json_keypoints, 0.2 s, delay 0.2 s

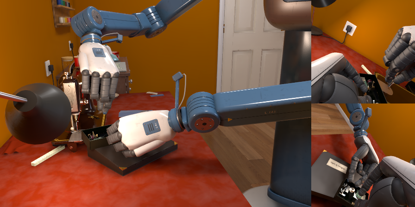R 640 -471 147, 9 -10 -99, 37 93 -6, 1, tips 21 50 177, 23 82 178, 9 62 106, -14 57 94, -30 55 85. L 651 -399 81, -23 -87 -44, -97 25 1, 0, tips 21 -51 176, 23 -82 178, 9 -62 105, -14 -57 94, -30 -55 85. Camera 1200 183 402, -75 -60 -28, -61 79 -2
{"right": {"points": [629.0, -458.1, 265.8, 636.2, -480.1, 147.6, 643.8, -461.0, 146.3], "thumb": [21.4, 50.1, 176.8], "index": [22.7, 82.0, 177.9], "middle": [8.6, 62.1, 106.0], "ring": [-14.0, 56.9, 94.1], "little": [-29.8, 55.3, 85.0]}, "left": {"points": [678.7, -295.6, 134.7, 641.1, -396.8, 81.5, 660.6, -401.9, 81.3], "thumb": [21.4, -50.8, 176.3], "index": [22.6, -82.4, 177.7], "middle": [8.9, -62.0, 105.3], "ring": [-14.2, -57.0, 93.9], "little": [-30.2, -55.1, 84.7]}}

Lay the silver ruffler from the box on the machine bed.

{"right": {"points": [653.6, -467.3, 259.3, 661.7, -489.4, 141.2, 667.8, -469.8, 139.7], "thumb": [21.3, 50.3, 176.7], "index": [22.5, 82.9, 178.1], "middle": [8.0, 61.9, 105.7], "ring": [-14.1, 57.0, 94.3], "little": [-29.3, 55.3, 85.0]}, "left": {"points": [678.6, -295.7, 133.0, 640.5, -396.7, 79.6, 660.6, -402.0, 79.3], "thumb": [19.4, -51.5, 176.9], "index": [22.4, -84.0, 177.8], "middle": [8.8, -61.7, 104.6], "ring": [-14.2, -57.1, 93.3], "little": [-29.7, -55.7, 84.4]}}
